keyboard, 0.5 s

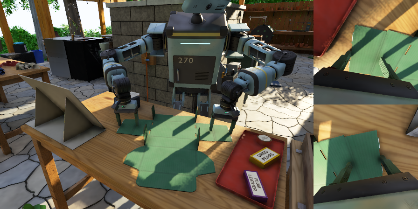R -153 494 849, 8 100 -2, -99 8 14, 83. L 307 494 781, -9 100 2, -99 -9 15, 83. Base. Camera 511, 0 42 91, 100 1 0

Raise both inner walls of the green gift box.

R> d5 r30 s1 x3 L> a5 r14 w1 x3 B 0 0 0.1
